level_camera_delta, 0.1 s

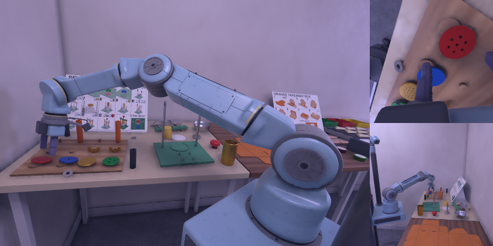R -402 293 494, -7 97 -23, -81 8 59, 72. Base. Camera 351, 3 30 95, 99 -10 0

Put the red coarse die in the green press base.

R496501498 B500500500
